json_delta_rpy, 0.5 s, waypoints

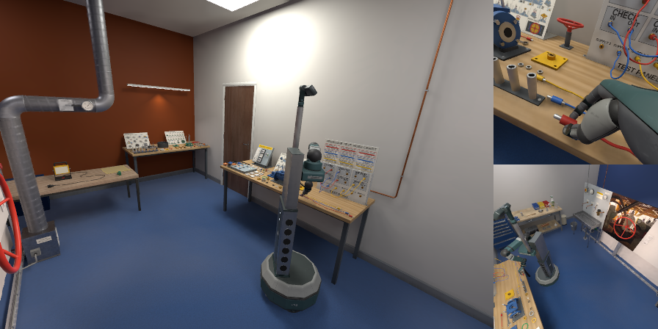R 120 364 830, -32 31 -90, 71 70 -2, 3, tips 15 35 125, 16 60 125, 7 44 64. Base. Camera -440 -1618 1711, -2 96 -28, 100 4 5

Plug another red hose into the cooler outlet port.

{"arm": {"position": {"x": 23.4, "y": 5.9, "z": 17.7}, "rotation": {"roll": -0.9, "pitch": 2.4, "yaw": -6.1}, "grip": 0.00, "thumb": {"thumb_x": 0.6, "thumb_y": 9.0, "thumb_z": -2.4}, "index": {"index_x": 1.2, "index_y": -8.1, "index_z": -2.0}, "middle": {"middle_x": 0.0, "middle_y": 1.0, "middle_z": -0.6}}}
